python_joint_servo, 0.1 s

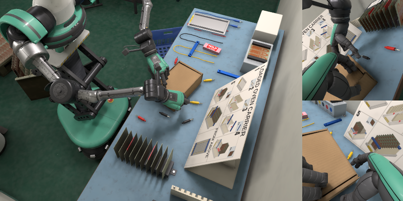R joints 73 25 -52 59 75 -68 8, 661 -102 66, -23 31 -92, 92 38 -10, 80, tips 15 -1 125, 24 94 126, 7 94 126, -10 40 66, -22 39 59. L joints 85 30 -86 99 44 -50 48, 568 -52 76, 19 -14 -97, -80 55 -24, 35, tips 15 -22 124, 24 -70 125, 7 -74 125, -10 -41 66, -21 -40 60. Torso joints 237. Base. Camera 862 -693 961, -26 51 -82, 90 43 -3
right.servo_j([1.282, 0.433, -0.903, 1.031, 1.303, -1.184, 0.138])
right.gripper.move(0.080)
right.move_thumb(0.015, -0.001, 0.125)
right.move_index(0.024, 0.094, 0.126)
right.move_middle(0.007, 0.094, 0.126)
right.move_ring(-0.010, 0.040, 0.066)
right.move_little(-0.022, 0.039, 0.059)
left.servo_j([1.485, 0.517, -1.496, 1.726, 0.774, -0.874, 0.830])
left.gripper.move(0.035)
left.move_thumb(0.015, -0.022, 0.124)
left.move_index(0.024, -0.070, 0.125)
left.move_middle(0.007, -0.074, 0.125)
left.move_ring(-0.010, -0.041, 0.066)
left.move_little(-0.021, -0.040, 0.060)
torso.move(0.237)
base.move(0.000, 0.000, 0.000)

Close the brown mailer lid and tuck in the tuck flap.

right.servo_j([1.283, 0.432, -0.903, 1.028, 1.303, -1.184, 0.137])
right.move_ring(-0.010, 0.040, 0.065)
left.servo_j([1.484, 0.517, -1.495, 1.726, 0.774, -0.875, 0.829])
left.gripper.move(0.033)
left.move_thumb(0.015, -0.024, 0.124)
left.move_index(0.024, -0.073, 0.126)
left.move_middle(0.007, -0.070, 0.125)
